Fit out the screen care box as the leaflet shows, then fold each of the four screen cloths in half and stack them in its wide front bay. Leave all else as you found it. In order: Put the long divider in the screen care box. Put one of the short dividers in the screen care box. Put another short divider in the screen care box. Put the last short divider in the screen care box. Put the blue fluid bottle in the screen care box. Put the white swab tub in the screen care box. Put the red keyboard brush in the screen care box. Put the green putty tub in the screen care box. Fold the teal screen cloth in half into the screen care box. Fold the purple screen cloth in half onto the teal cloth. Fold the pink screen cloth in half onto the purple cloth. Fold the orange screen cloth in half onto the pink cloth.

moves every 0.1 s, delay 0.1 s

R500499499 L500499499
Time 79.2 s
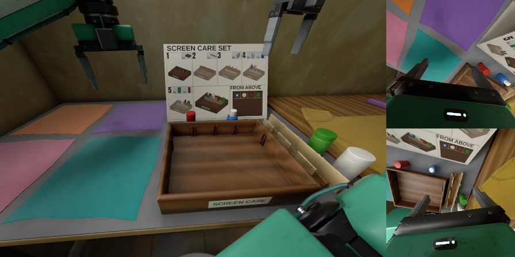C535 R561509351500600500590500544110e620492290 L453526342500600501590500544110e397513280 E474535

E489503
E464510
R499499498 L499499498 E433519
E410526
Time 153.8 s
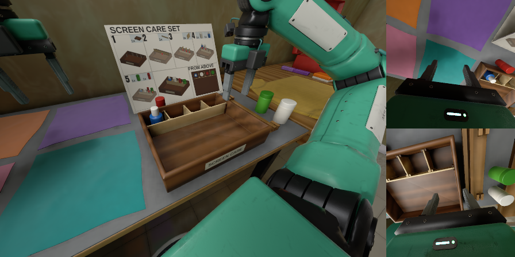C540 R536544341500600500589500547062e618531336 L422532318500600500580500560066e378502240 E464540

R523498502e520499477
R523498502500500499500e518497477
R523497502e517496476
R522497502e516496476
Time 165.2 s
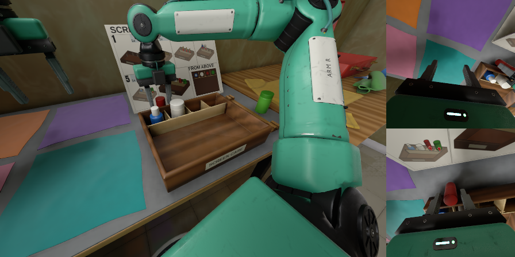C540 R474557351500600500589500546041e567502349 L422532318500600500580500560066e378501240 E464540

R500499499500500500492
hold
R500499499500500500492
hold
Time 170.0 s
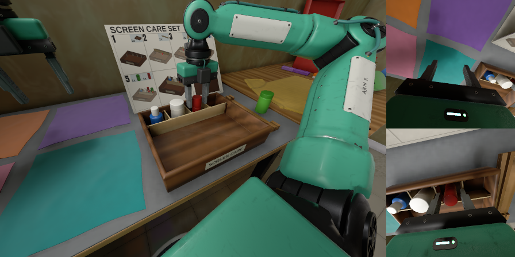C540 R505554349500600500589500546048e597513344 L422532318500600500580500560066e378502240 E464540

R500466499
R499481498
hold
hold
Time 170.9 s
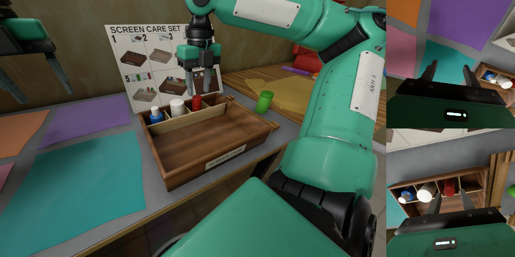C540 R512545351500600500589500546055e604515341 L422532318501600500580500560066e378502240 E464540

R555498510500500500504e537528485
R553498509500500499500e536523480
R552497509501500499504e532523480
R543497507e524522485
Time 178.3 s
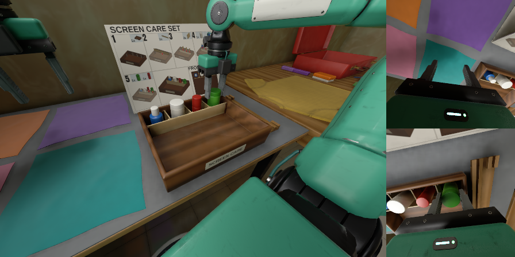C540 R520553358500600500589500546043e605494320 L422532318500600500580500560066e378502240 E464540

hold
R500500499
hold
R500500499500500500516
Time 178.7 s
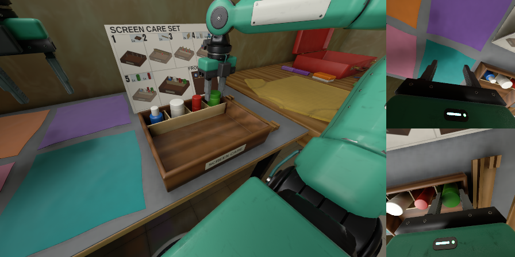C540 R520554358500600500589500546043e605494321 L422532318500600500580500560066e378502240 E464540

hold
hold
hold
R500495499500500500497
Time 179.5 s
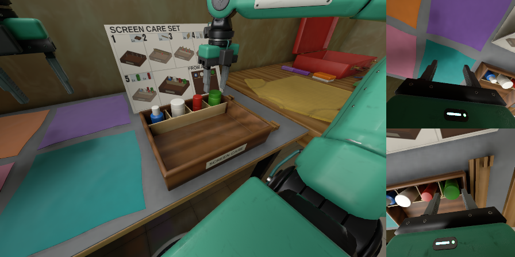C540 R520544358500600500589500546055e604492318 L422532318500600500580500560066e378502240 E464540

R500499499
hold
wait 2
L499499498
L497499498 B499498500
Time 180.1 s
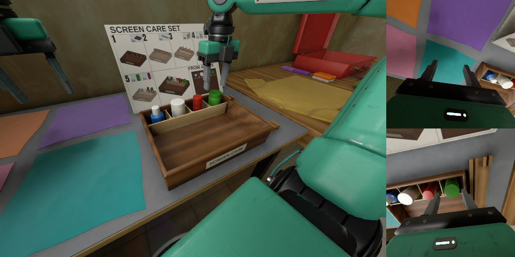C540 R520544358500600500589500546055e604491318 L422532318500600500580500560066e378502240 E464540

L494499497 B498496499
L492499496 B497494498
L490499495500499500500 B497492497
L487500494 B496490496
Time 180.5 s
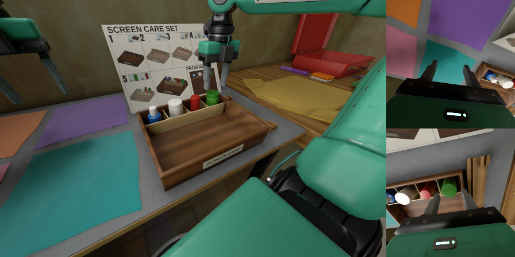C540 R520543358500600500589500546055e604491318 L419532317501600500579500561066e376502238 E464540

L486500494500499500500 B495489496
L485499493 B495488496
L482499492500499500500 B494487495
L482499493500499500500 B494486495
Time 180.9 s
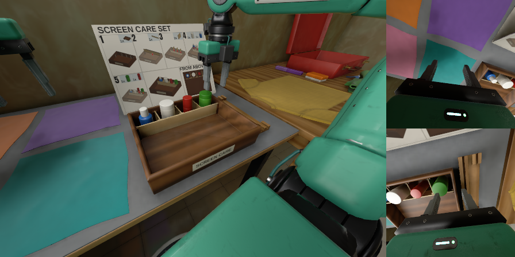C540 R520543358500600500589500546055e604491318 L412532314501600500579500562066e373504234 E464540

L482499492e494501489 B494485495
L482499492500499500500 B494485495
L483499492 B494486495
L482500492500499500500 B494487495
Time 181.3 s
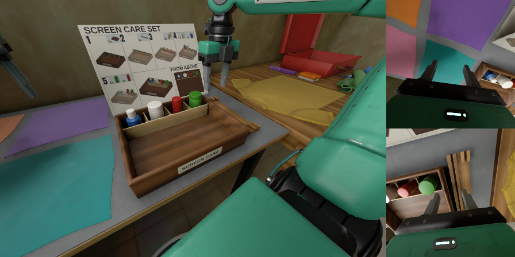C540 R520544358500600500589500546055e604492318 L404532311501600499578500563066e370505230 E464540

L484500493 B494488496
L485500493500499501500 B495488496
L488498494 B496490497
L490499495500499500500 B497492497
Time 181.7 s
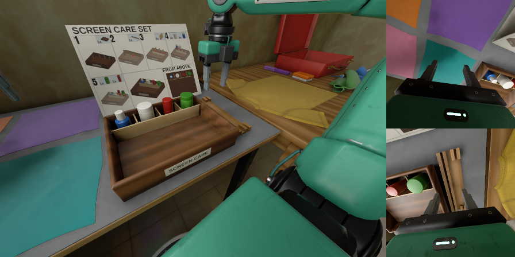C540 R520544358500600500589500546055e604491318 L398532309500600499577500564066e367507226 E464540

L492500495 B497494498
L495499496 B498496499
L498499498 B499498499
hold
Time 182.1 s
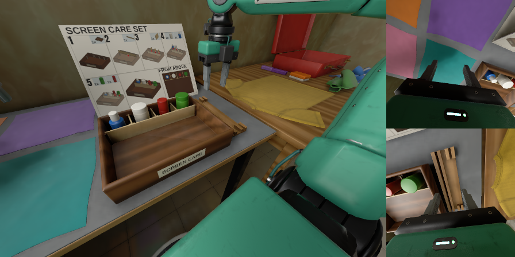C540 R520544358500600500589500546055e604491318 L395532308500600499577500564066e367508225 E464540

L499500499
hold
hold
hold
hold
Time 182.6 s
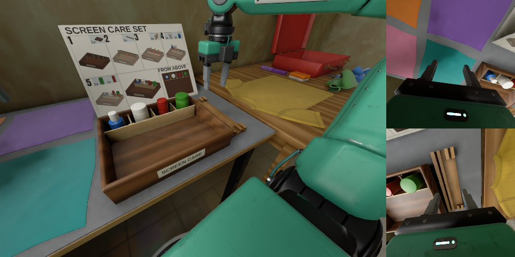C540 R520544358500600500589500546055e604491318 L395532308500600499577500564066e367508225 E464540

R500498499 L500500499
R500496499
R500495499e499495501 Le499498501
R500494499e499493502
R500493499e499493502
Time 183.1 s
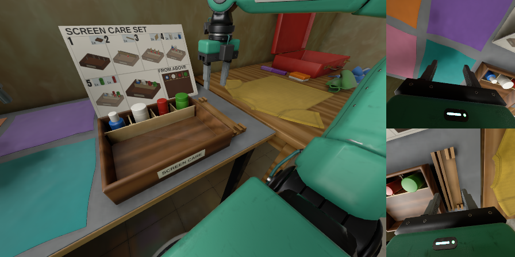C540 R520543358500600500589500546055e604491318 L395534308500600499577500564066e366508225 E464540

R500493499e499493501 Le498497500
R500491499e498491501 Le497496500
R500489499e499489501 Le497495500
R500488499e499488501 Le497494500
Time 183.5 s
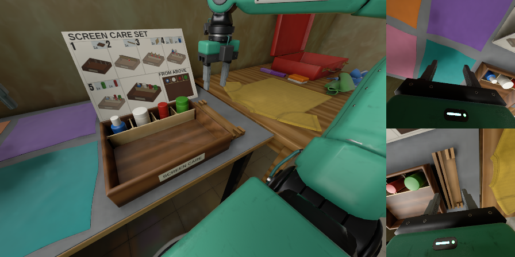C540 R520543358500600500589500546055e604491318 L395537308500600499577500564066e365510225 E464540

R500488499e499488501 Le497494500
R501487499e499487501 Le496494500
R501485499e499486501 Le496493500
R500484499e498484501 Le496492500
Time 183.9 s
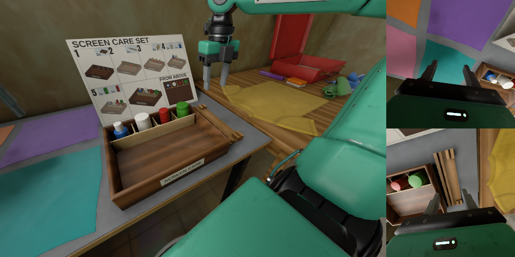C540 R520543358500600500589500546055e604492318 L395543308500600499577500564066e364512224 E464540

R500484498e498484501 L500500498e496491500
R500483499e498483501 Le496490500
R500482499e498482501 Le496490500
R500480499e498481501 Le496490500
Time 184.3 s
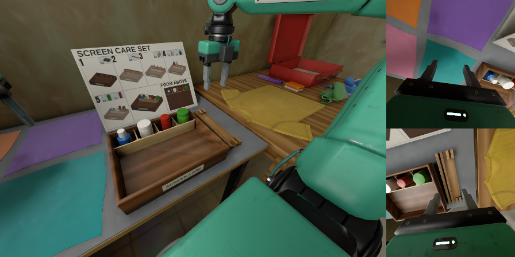C540 R520543358500600500589500546055e604492318 L395549308500600499577500564066e362515224 E464540

R500480499e499481501 Le496490501
R500479499e499480501 Le496490501
R500479499e498479501 Le496489501
R500478498e498479501 Le496489500
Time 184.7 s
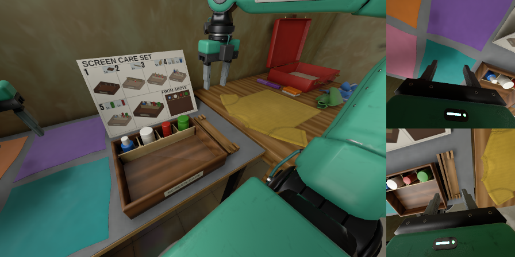C540 R520543358500600500589500546055e604491318 L395559308500600499577500564066e360518223 E464540

R500477498e499479501 Le496489501
R500477499e499479501 Le496488501
R501477499e498479501 L501500498e496489501
R501476499e498478501 Le496489501
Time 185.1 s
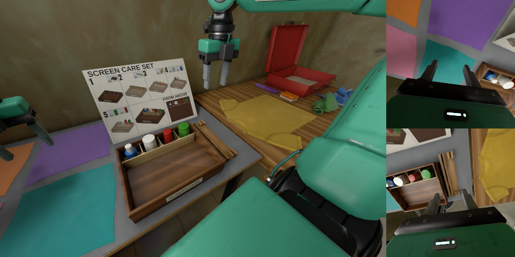C540 R520542358500600500589500546055e604491318 L395568308500600499577500564066e358522223 E464540

R500476499e498477501 Le497488502
R500477499e498477501 Le497488502
R500478499e498478501 L500499499e497488502
R500479499e498479501 Le497488502
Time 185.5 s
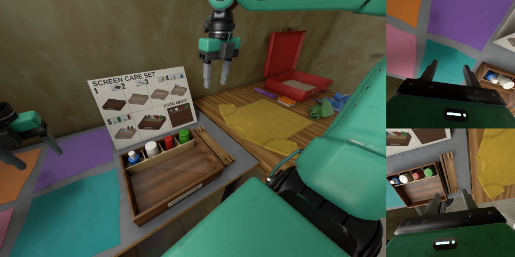C540 R520542358500600500589500546055e604491318 L395577308500600499577500564066e357526223 E464540

R500478499e498479501 Le497489502
R500479499e498479502 Le497489502
R500479499e498478502 Le497488502
R500479498e499478501 Le498488502
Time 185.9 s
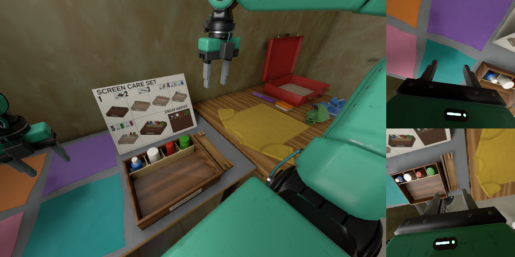C540 R520542358500600500589500546055e604491318 L395586308500600499577500564066e356530224 E464540

R501478498e498479501 L501499499e498488502
R501478499e498480501 Le498489502
R500479499e498480501 Le498490502
R500480499e498480502 Le498489502
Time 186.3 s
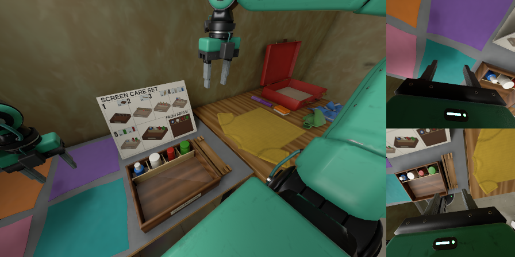C540 R520542358500600500589500546055e604491317 L395595308500600499577500564066e355533225 E464540

R500480499e498480502 L500499498e498489503
R500480499e498479502 Le498489503
R500478498e498478501 Le498489503
R501478498e498478501 L501499499e499489504
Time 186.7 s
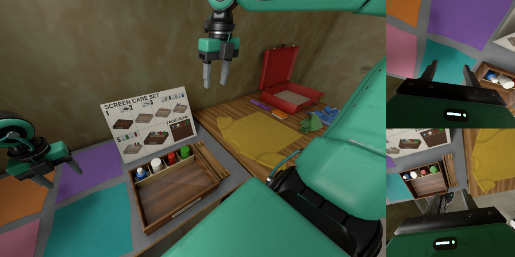C540 R520542358500600500589500546055e604491318 L395604308500600499577500564066e354537225 E464540

R501479499e498479501 Le499489504
R500480499e498480502 Le499489503
R500480499e498480502 Le499489503
R500480498e498479502 Le499489503
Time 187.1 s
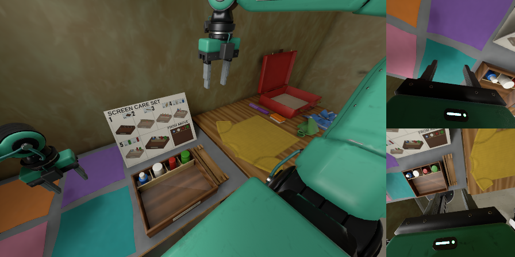C540 R520542358500600500589500546055e604491318 L395613308500600499576500564066e354541226 E464540

R500481498e498479502 Le499489504
R500482499e498479502 Le499489504
R501484499e498482502 Le499491503
R501485498e498484502 L500498499e500492503
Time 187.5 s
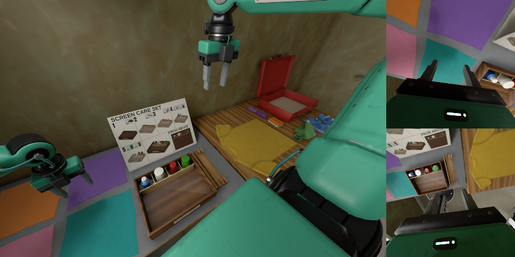C540 R520544358500600500589500546055e604492318 L395621308500600499577500564066e353545228 E464540

R500485498e498486501 L500498499e500493503
R500485499e498486501 Le500494503
R500487499e498487502 Le500495502
R500488498e498488502 Le500494502
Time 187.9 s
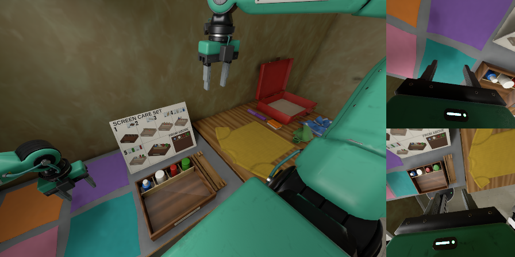C540 R520543358500600500589500546055e604492318 L395626308500600499577500564066e353548229 E464540

R501490498e498490501 Le500495502
R501491499e498491501 Le500496502
R500491499e497492501
R500492499e497493502
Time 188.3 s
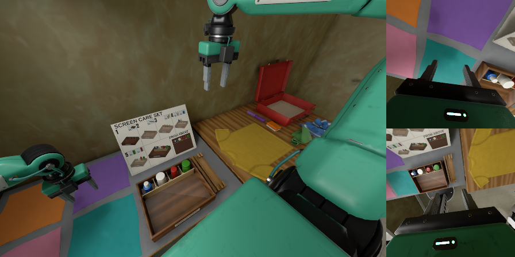C540 R520544358500600500589500546055e604492318 L395631308500600499577500564066e353549229 E464540

R500494498e498495502
R500495498e498496501 L500498499
Re498497501 L501498498
hold
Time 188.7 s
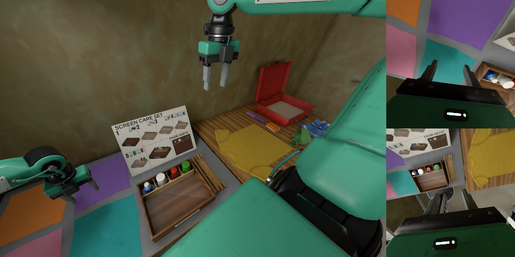C540 R520544358500600500589500546055e604491318 L395632308500600499577500564066e353550229 E464540

L500499499
hold
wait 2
E505502
E525509
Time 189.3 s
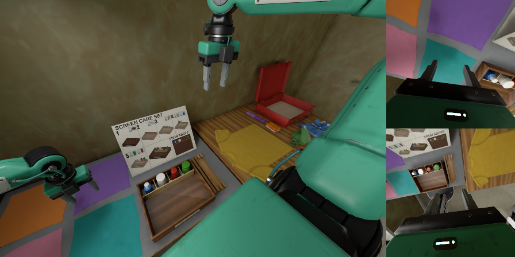C540 R520544358500600500589500546055e604492318 L395632308500600499577500564066e353550230 E465540

E556520
E590533
E615542
E627546
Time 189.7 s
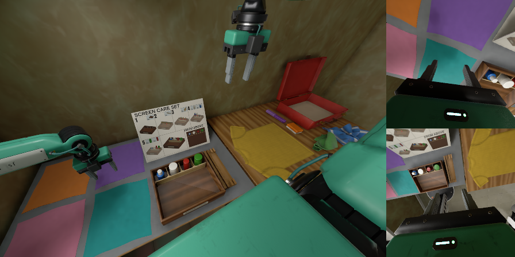C546 R551542350500600500597500523055e623490290 L418630332500600499590500543066e358548267 E479545

E621544
E599536
E564524
hold
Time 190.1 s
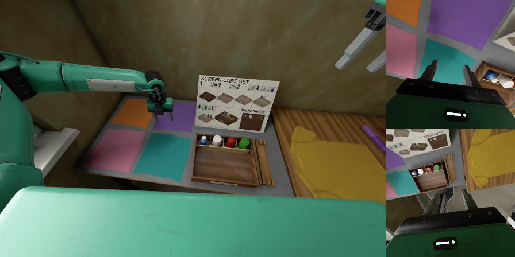C556 R601539314500600500596500474055e636487228 L476627362500600499600500495066e392545333 E507556

hold
hold
hold
hold
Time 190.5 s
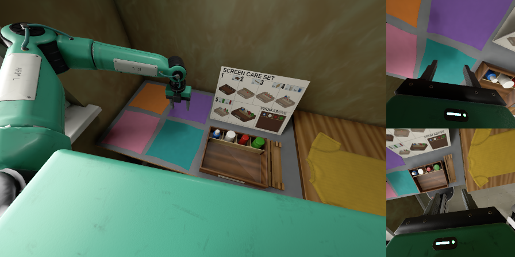C558 R607538307500600500594500466055e635486218 L485627364500600499599500488066e400545342 E512557

hold
L494502494500493500497
L488504490500485500500
L484505488500482500497
L485505488500482500497
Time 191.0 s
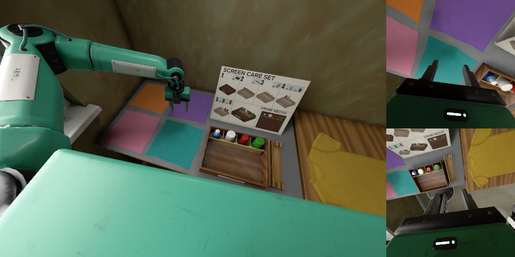C558 R607538307500600500594500466055e635486218 L482628361500600499600500502062e395546340 E512557

L485506488500482500500
R500499499 L486505489500482500500
L485505489501482500500
L485505488501482500496e489501493
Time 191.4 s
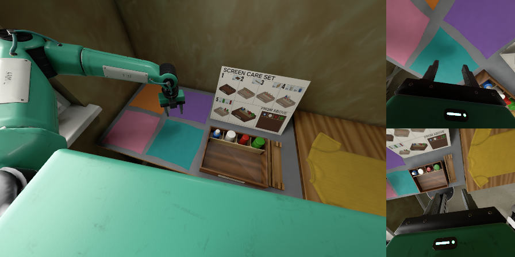C558 R607538307500600500594500466055e635486218 L477631358500600499597500526060e391547338 E512557

L485506488500483500500
L486505489500483500500
L486506489500482500500
L485505489500482500496
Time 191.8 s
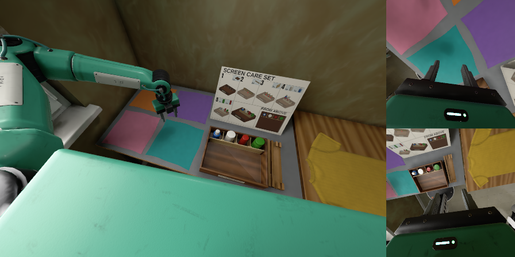C558 R607539307500600500594500466055e635486218 L470634352500600500585500553056e383549333 E512557

L485505488500482500500
L486505488500482501500
L486505489500483501500
L486506489500483500496e489502491
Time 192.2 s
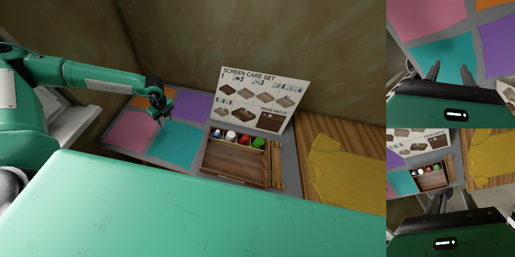C558 R607539307500600500594500466055e636486218 L465636348500600500569500572052e379550330 E512557

L485506489500482500500
L485505488500482500500
L485505488500482500500
L487505489500483500500
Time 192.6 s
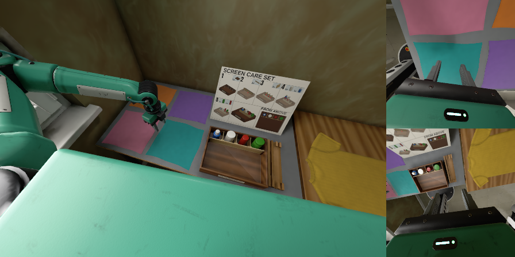C558 R607539307500600500594500466055e636486218 L458640343500600500545500589048e372552324 E512557

L492503493501490501500
L497500497500497501497
L500499499500500500497
hold
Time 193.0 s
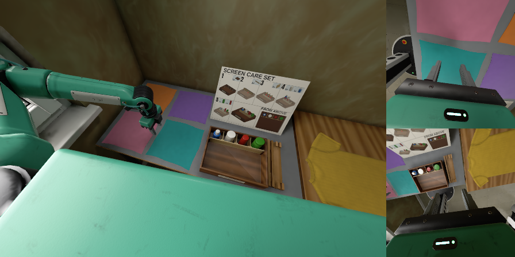C558 R607539307500600500594500466055e636486218 L455641341500600500533500594045e370553322 E512557

hold
hold
Le503491503
Le507482506
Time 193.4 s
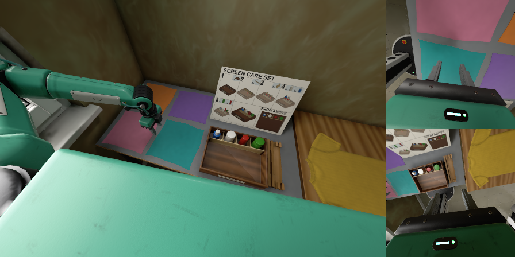C558 R607538307500600500594500466055e636486218 L455641341500600500534500594045e371552322 E512557

Le511476508
Le514472509
Le516471509
Le516471508
